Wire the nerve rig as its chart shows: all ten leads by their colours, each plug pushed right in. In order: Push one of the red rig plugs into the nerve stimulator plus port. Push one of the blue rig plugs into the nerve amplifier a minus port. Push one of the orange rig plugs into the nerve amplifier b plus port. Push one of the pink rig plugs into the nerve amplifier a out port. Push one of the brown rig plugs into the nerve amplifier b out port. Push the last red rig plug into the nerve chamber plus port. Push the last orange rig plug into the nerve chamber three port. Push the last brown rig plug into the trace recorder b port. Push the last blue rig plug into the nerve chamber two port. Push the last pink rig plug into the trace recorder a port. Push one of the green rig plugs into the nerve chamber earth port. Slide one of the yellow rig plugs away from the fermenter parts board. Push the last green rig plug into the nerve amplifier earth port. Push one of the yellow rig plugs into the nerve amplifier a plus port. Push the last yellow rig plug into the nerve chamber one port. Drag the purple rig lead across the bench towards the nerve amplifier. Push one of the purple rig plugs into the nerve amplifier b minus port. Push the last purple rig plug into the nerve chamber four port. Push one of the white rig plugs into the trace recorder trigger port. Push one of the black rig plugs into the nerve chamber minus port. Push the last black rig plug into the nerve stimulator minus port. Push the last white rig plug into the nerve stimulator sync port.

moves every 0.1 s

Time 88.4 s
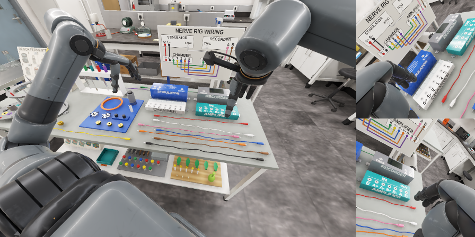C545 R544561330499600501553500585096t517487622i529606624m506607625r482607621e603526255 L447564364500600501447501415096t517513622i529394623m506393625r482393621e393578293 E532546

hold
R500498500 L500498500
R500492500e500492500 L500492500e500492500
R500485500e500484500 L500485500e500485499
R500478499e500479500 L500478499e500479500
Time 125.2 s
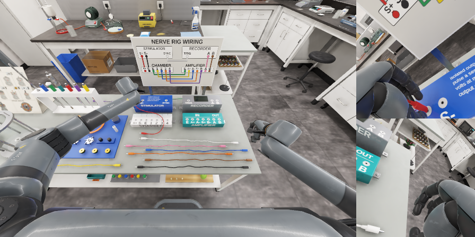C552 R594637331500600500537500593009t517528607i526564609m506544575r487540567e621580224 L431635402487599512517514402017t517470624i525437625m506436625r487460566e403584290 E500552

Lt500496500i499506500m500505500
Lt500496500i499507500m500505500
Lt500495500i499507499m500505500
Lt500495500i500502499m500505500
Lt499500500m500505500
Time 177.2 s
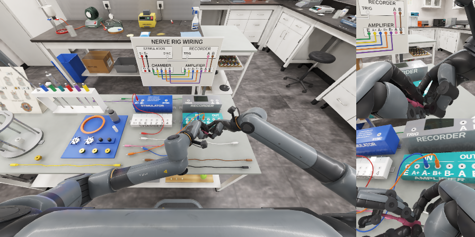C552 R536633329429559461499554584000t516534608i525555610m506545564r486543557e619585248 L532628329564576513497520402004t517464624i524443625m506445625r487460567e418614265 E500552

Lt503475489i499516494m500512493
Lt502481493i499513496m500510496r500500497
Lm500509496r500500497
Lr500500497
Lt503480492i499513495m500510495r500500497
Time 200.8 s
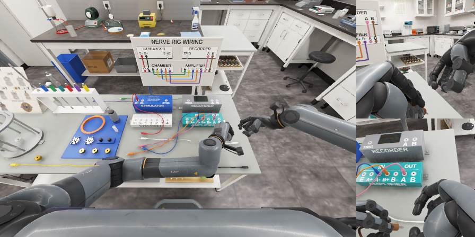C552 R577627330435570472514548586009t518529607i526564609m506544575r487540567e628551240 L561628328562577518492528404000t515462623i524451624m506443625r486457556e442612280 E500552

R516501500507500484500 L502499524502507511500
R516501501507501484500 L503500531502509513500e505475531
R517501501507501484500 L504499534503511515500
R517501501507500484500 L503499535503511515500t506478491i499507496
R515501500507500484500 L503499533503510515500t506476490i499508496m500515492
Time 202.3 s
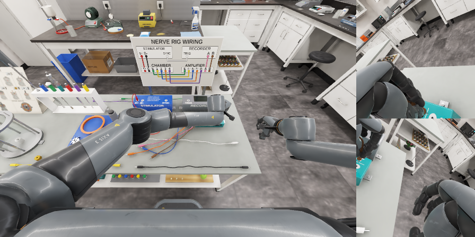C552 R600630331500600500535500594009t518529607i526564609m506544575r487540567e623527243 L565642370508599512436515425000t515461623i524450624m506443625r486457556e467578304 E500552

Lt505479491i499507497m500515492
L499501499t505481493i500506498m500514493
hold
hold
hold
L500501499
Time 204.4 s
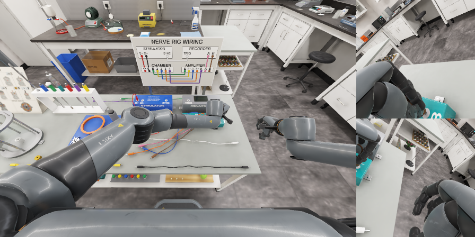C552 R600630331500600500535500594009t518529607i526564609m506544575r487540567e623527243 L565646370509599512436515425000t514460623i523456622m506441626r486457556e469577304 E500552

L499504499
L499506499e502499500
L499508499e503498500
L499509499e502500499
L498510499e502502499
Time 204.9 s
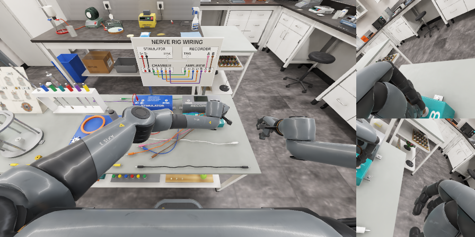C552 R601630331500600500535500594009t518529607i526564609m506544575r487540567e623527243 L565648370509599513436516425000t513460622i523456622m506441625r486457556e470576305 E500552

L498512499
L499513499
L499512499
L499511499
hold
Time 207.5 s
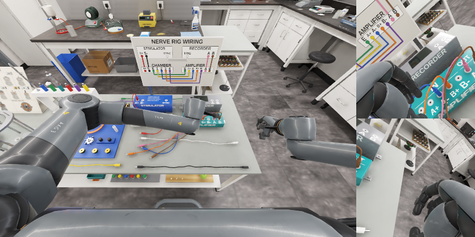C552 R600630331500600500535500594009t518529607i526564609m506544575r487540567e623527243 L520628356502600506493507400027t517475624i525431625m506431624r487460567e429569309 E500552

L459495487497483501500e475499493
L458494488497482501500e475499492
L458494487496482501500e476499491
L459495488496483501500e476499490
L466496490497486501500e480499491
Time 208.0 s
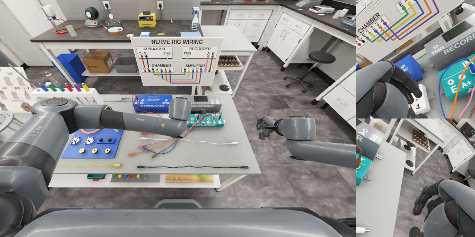C552 R600630331500600500535500594009t518529607i526564609m506544575r487540567e623527243 L498625349501600501524501403027t517475624i525431625m506431624r487460567e415568305 E500552

L476497493498490501500e487499494
L488499496499494501500
hold
L500500500
hold
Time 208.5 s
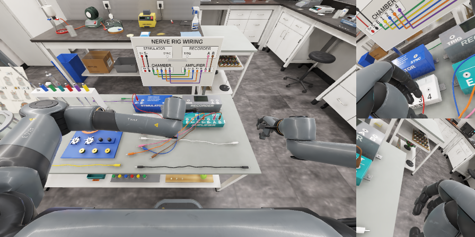C552 R600630331500600500535500594009t518529607i526564609m506544575r487540567e623526243 L491624347500600500534500406027t517475624i525431625m506431624r487460567e411568303 E500552

hold
Lt500504501i501495502m500504498
Lt500515502i502483503m500516487
Lt500528500i503472500m500522471
Lt500531497i503471497m500518461
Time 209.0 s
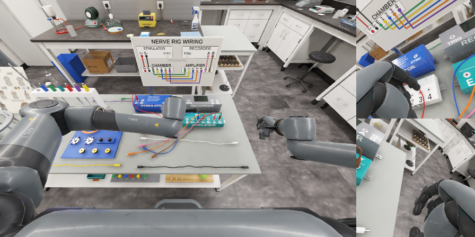C552 R600630331500600500535500594009t518529607i526564609m506544575r487540567e623526243 L491624347500600500534500406049t517495625i528408627m506452602r487460567e411568303 E500552

Lt500523496m500508467
Lm500503484
Lm500501494
Lm500500497
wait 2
Rt500499501i500501502m500500501
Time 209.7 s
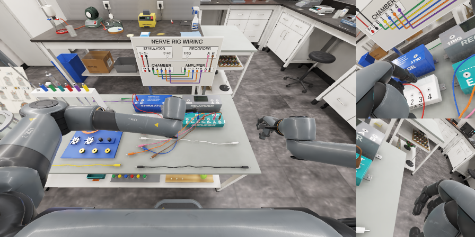C552 R600630331500600500535500594009t518529607i526564609m506544575r487540567e623526243 L491624347500600500534500406070t517513622i529396624m506456575r487460567e411568303 E500552

Rt499493508i501509510m500501511
Rt499479515i502525516m500515534
Rt500468514i503533512m500537545
Rt501469506i503529503m500557535
Rt501480500i501514499m500543515
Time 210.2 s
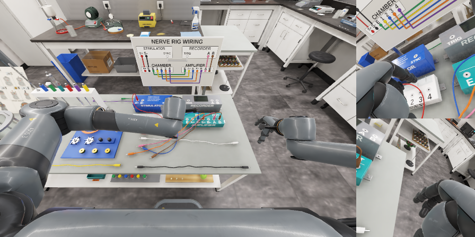C552 R600630331500600500535500594086t517494623i529603625m506589625r487540567e623526243 L491624347500600500534500406070t517513622i529396624m506456575r487460567e411568303 E500552

Rt500490498i501506498m500526501
Rm500512499
hold
Rm500503500
hold
R499500500
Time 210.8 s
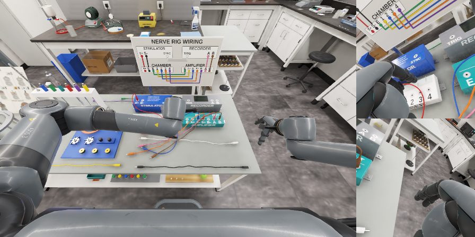C552 R600630331500600500535500594096t517488622i529606623m506607625r487540567e623526243 L491624347500600500534500406070t517513622i529396624m506456575r487460567e411568303 E500552

R497500501
R493500503500499502500
R488499506500498504500
R484497508501497506500
R480495509501497508500e507526492
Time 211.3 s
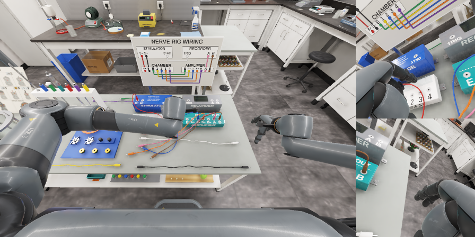C552 R595629333494600500533502595096t517488622i529606623m506607625r487540567e625533241 L491624347500600500534500406070t517513622i529396624m506456575r487460567e411568303 E500552

R478493510501496509500e508535488
R479491510501496510500e507541485
R480487510502495511500e504543484
R482483509504494512500e501543481
R486481507505494513500e497545480
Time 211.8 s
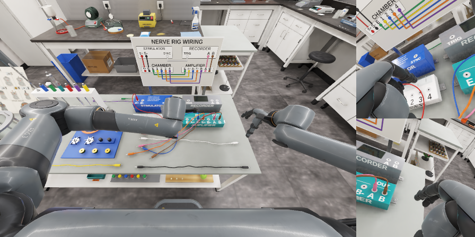C552 R584623339475597502523504597096t517487622i529606623m506607625r487540567e628554233 L491624347500600500534500406070t517513622i529396624m506456575r487460567e411568303 E500552

R491478505505494513500e493548479
R496477502507494513500e489547478
R500477499508494512500e486544477
R505477497510495511500e482542478
R508478494511495510500e479539479
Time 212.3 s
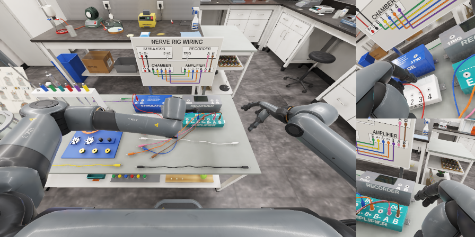C552 R581611339452587511512494599096t517487622i529606623m506607625r487540567e621578221 L491624347500600500534500406070t517513622i529396624m506456575r487460567e411568303 E500552

R511480492511496509500e479534481
R513482491510497507500e479529483
R513485491510498506500e480524486
R511489491509499505500e482519488
R509492492507499503500e486514491
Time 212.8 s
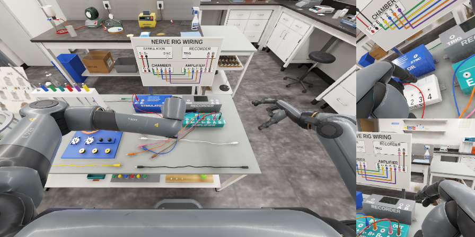C552 R587602335441577525509476597096t517487622i529606623m506607625r487540567e610593212 L491624347500600500534500406070t517513622i529396624m506456575r487460567e411568303 E500552

R507494494504499502500e490509494
R504497496502500501500e495505497
hold
hold
hold
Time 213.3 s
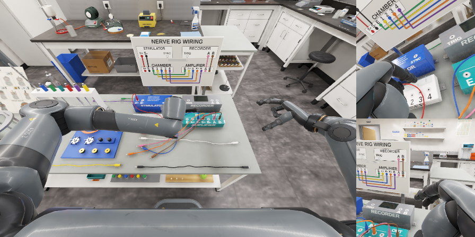C552 R589600333439575528509472596096t517487622i529606623m506607625r487540567e607596210 L491624347500600500534500406070t517513622i529396624m506456575r487460567e411568303 E500552

hold
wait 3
R489501501t500509502i499492502m500497500 L494503500501502500500t500490502i499503501
R476503503t500515502i499486502m500491500 L487506501501504500500t500484502i499509501
R462504506t500516501i499485501m500488500 L478510501502506500500t500483497i499512501
R453505511t500512500i499489500m500488500 L473512502503508500500t500487492i499511499
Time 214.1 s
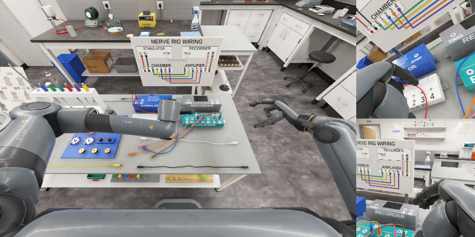C552 R580601335439575527509473596078t517501624i528593625m506599625r487540567e607597211 L486627348499600502529502404050t517498623i528405626m506456575r487460567e406567300 E500552

R450505519t500510500i499490500m500488500 L471514502504509500500t500488485i499510493
R452506525t500512500i499489500m500488500 L471514503504509500500t500489488i499511487e473493479
R453506525501500501500t500515500i499490500m500488500 L471515503504509500500t500490493i499511486e474490479
R453506522i499489500m500488500 L471515503504508500500t500490497i499510490e476493478
R451506517t500509500i499489500m500488500 L471514502503508500500t500489499i499510496
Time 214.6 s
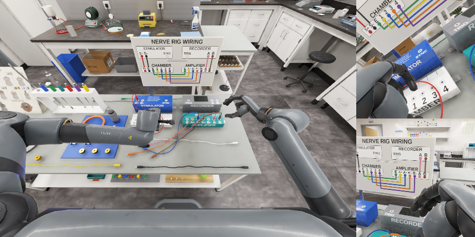C552 R554604346439574527509472596042t517520624i526576625m506580625r487540567e603606227 L470634349499600509512509401023t517480608i527424610m506456575r487460567e392564289 E500552

R448506513t500501500i499494500m500489500 L471513502503509499500t500496500i499509499
R447507509t500502500i500496500m500495500 L471514502504509499500i499505500
R448507505m500500499 L471515503504508500500i499505500
R448506501t500507499i500495499m500498499r500500499 L471515503504508500500i500504500
R448507497t500501499i500499499m500499500r500500499 L472515502504508500500t501498500
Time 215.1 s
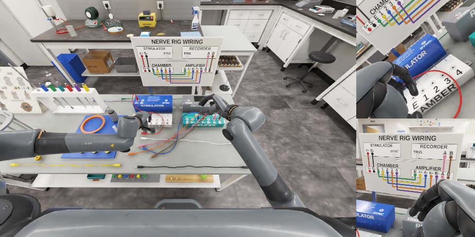C552 R526608351439574527509472596028t517525624i525568625m506571624r487540567e588617239 L455642351501599516496516401013t517476608i526435609m506456575r487460567e382562277 E500552

R448506492t499500500i500501500m500498501r500500501 L474517502503508500500t501497500i500501500e492498485
R448506488t500498500r500500501 L477521502503507500500t501496498i500504498m500500499r500500499e495502489
R449506485m500499500 L485526501502505500500t500499499i500501500e499510494
R452506484 L492529500t500498499i500502499e502516498
R461505486 L498524500t499499501i500498501e504516501
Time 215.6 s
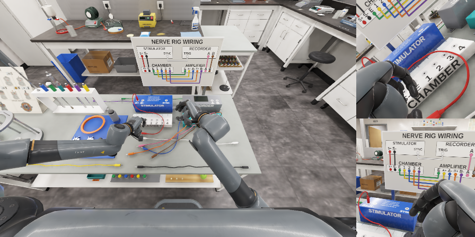C552 R498611345439574528509472596027t517525623i525569625m506569625r487540567e569623239 L445654352502598520486520403008t518472607i525438608m506456575r487460566e381565272 E500552

R472504490e487502500 L500518500e504512501
R486502495e498499502 L501509500e502506501
Re501499502
hold
hold
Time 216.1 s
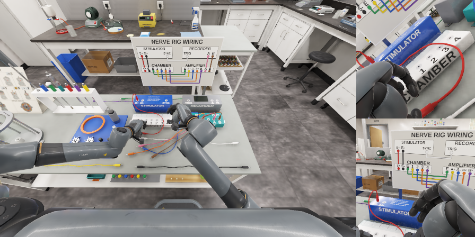C552 R490613342439574528509472596028t517525623i525569625m506569625r487540567e566624239 L445659352502598520486520403008t517471608i526436609m506456575r487460566e381568272 E500552

L500500500500501500500
L499502500500503500500
R500500500 L498504501499506501500
L498505501498507502500
L498505501498506502500
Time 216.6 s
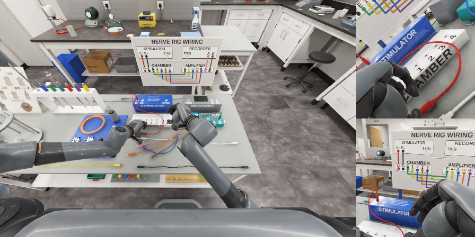C552 R490613342439574528509472596028t517525623i525569625m506569625r487540567e566624239 L444661352502598518478518404008t517471608i526436609m506456575r487460566e381568272 E500552

L499505500
L500505500
L500506499500501500500
L500506500
L500506500
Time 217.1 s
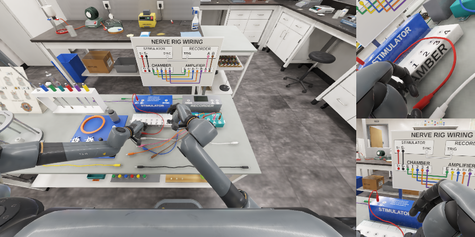C552 R490613342439574528509472596028t517525623i525569625m506569625r487540567e566624240 L444664352502598517475517405008t517471608i526436609m506456575r487460566e382569273 E500552

L500506500r500500501
L500500500t501501500
hold
hold
hold
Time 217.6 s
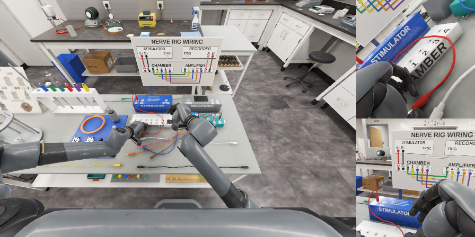C552 R490613342439574528509472596028t517525623i525569625m506569625r487540567e566624239 L444664352502599517475517405009t517472608i526436609m506456575r487460567e382570272 E500552

hold
hold
hold
hold
hold
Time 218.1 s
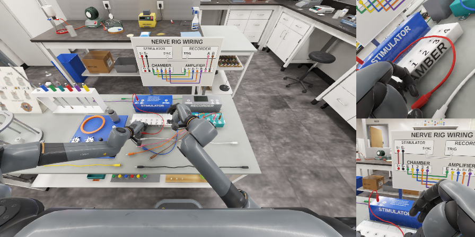C552 R490613342439574528509472596028t517525623i525569625m506569625r487540567e566624239 L444664352502598517475517405009t517472608i526436609m506456575r487460567e382570272 E500552

hold
Lt500496500i500504500
Lt500495500i500505500
Li500505500
Li500505500
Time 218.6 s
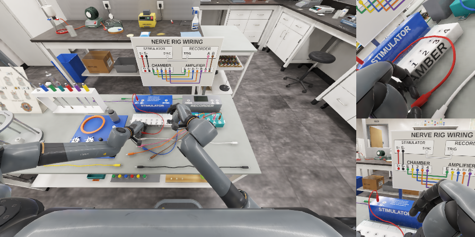C552 R490613342439574528509472596028t517525623i525569625m506569625r487540567e566624239 L444664352502598517475517405003t517468608i525440609m506456575r487460567e382570272 E500552

Lt500498500i500505500
Lt500502500i500501500
Lt500500499i500501499r500500499
L500501499t501498498i500502498m500500497r500500497
hold
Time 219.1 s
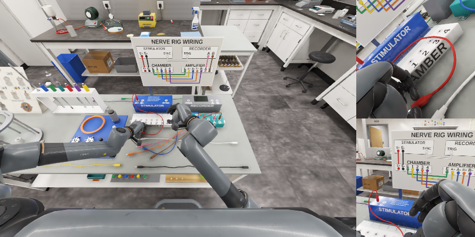C552 R490613342439574528509472596028t517525623i525569625m506569625r487540567e566624239 L444664352502598517475517405001t517468607i525444608m506456574r487459566e382570272 E500552

L500501500t501496498i500504498m500500497r500500497
Lt500496499i499505499m500500497r500500497
Li499505498m500500497r500500497
L500501500t501495499m500500497r500500497
Lt501495498m500500497r500500497
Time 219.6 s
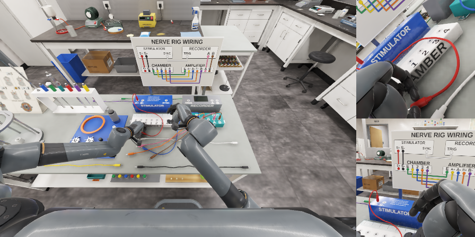C552 R490613342439574528509472596028t517525623i525569625m506569625r487540567e566624240 L444664352502598517475517405000t517467607i525445609m506456569r487459562e382570272 E500552

Lm500500497
Lm500500497r500499497
hold
Lm500499498
Lr500499499
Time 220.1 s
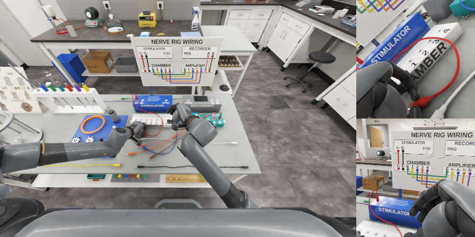C552 R490613342439574528509472596028t517525623i525569625m506569625r487540567e566624240 L444664352502598517475517405000t517467607i525444609m506455564r487458557e382570272 E500552

L500498500t502494498i500506497
L500488500t502491497i499509495
L501476500499499499500t502491496
L502467499495497496500t502490496i499510494
L505465497491496493500
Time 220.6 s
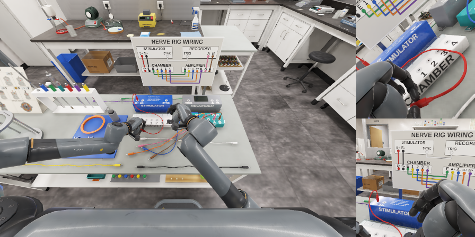C552 R490613342439574528509472596028t517525623i525569625m506569625r487540567e566624239 L445654352506599513478514403000t517466607i525445609m506455564r486458557e380563272 E500552

L506472496488495491500
L507480495487494489500
L507485496487494489500
L507488495487494489500
Re501500500 L507488495487494489500e503480507
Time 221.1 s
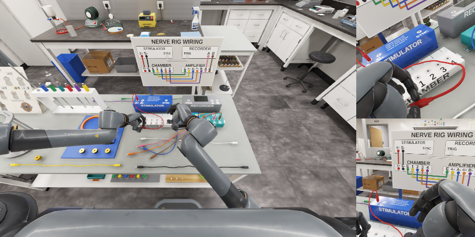C552 R490613342439574528509472596028t517525623i525569625m506569625r487540567e566624239 L449645349524597493489496401000t517466607i525445609m506455564r486458557e380551273 E500552

L508489495486494489500
L508490496486494489500
L507492495487493489500
L506492495487493489500
R497500500 L506492495486494489500
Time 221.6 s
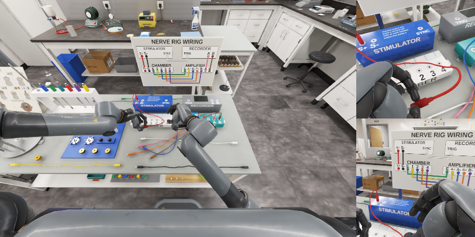C552 R490613342439574528509472596028t517525623i525569625m506569625r487540567e566624240 L454639345548584473497471404000t517466607i525445609m506455564r486458557e382542277 E500552

R491503499e503499506 L507492495486494489500
R483507499500499500500e504499511 L507492495487494489500
R473510498500498500500e500499514 L507492494487494489500
R466512498500498500500e496499517 L508492494487494490500
R463513498500498500500e494498519 L506494495489495492500
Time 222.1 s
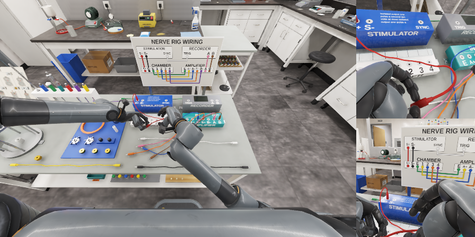C552 R477618341439575526507472596028t517525623i525569625m506569624r487540567e566623246 L459634342566564462499450414000t517466607i525445609m506455564r486458557e384538279 E500552

R465513498500498500500e496497521 L504496497493497494500
R473510498500498501500e500496521 L503498498496499497500
R482507498e502497517
R492503499500499500500
L500499500
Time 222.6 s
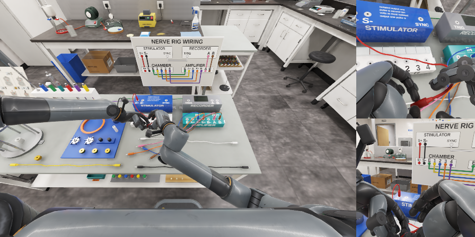C552 R467621341438575525505472596028t517525623i525569625m506569624r487540567e565622255 L460633341569560460499445416000t517466607i525445609m506455564r486458557e384539279 E500552

hold
hold
R500505501496496503500
R499510503492492506500
R500511504490491507500
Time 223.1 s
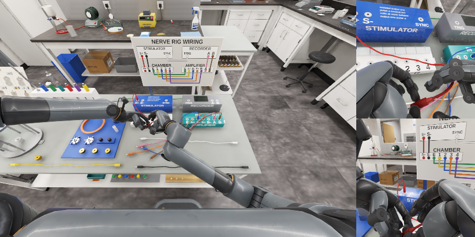C552 R466624341434573517500478598028t517525623i525569625m506569624r487540567e567621257 L460633341569560460499445416000t517466607i525445609m506455564r486458557e384539279 E500552

R500510503491492506500
R496510500494495504500
R492509498
R493505498
hold
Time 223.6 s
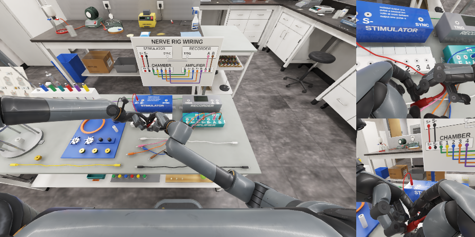C552 R464628341428570505494487599028t517525623i525569625m506569624r487540567e569620259 L460633341569560460499445416000t517466607i525445609m506455564r486458557e384539279 E500552

hold
hold
Rt500504500i499494500m500495500 Lt503490496i499511493
hold
Rt500504500i499494499m500495500
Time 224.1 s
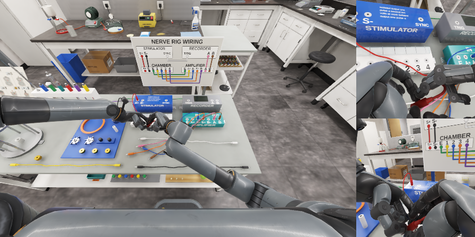C552 R464628341428570505494487599021t517527623i525564625m506565625r487540567e569620259 L460633341569560460499445416000t517466608i525445609m506455564r486458557e384539279 E500552

Rt500503500i499494499m500495500 L500500500
Rt500503500i500495500m500495500
Rt500503500m500495500
Rt500504500i500496500m500495500
Rt500504500i500495500m500497500
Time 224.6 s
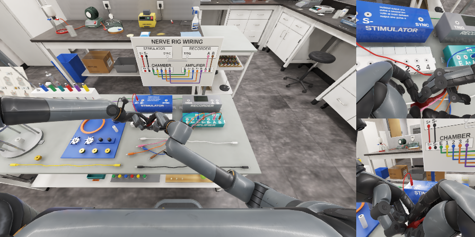C552 R464628341428570505494487599008t517533623i524557625m506558625r487540567e569620259 L460633341569560460499445416000t517467608i525445609m506455564r486458557e384539279 E500552

Rt500504501i499495500m500500499
Rt500504500i500500499
Rt500501500i500498500m500498500
Rt501511496i499492498m500492498r500500498
Rt502521491i499486495m500487495r500500497
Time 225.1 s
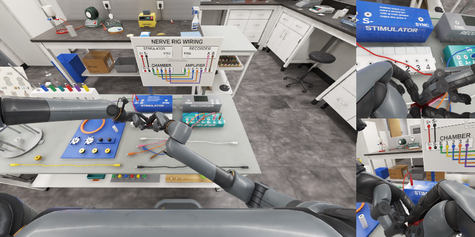C552 R464628341428570505494487599003t517536623i524554625m506557625r487540566e569620259 L460633341569560460499445416000t517467608i525445609m506455564r486458557e384539279 E500552

Rt502522491i499486494m500487494r500500497
Rt502520492i499488495m500489494r500500497
Rm500489495r500500497
Ri499490496r500500497
Rr500500497
hold
Rr500501497
Lt502492497i499508495
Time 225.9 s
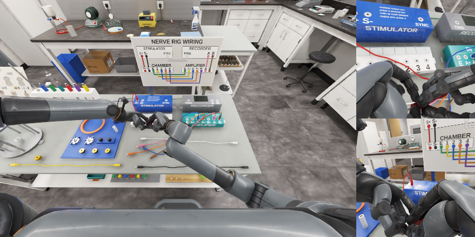C552 R464628341428570505494487599000t517537623i524552625m506556625r487541559e569620259 L460633341569560460499445416000t517467608i525445609m506455564r486458557e384539279 E500552

Lt501497499i500503498
Rr500501498 Lt500501500i500499500
Lt500502500
Lt500503500i500498500
Lt500503500i500497500
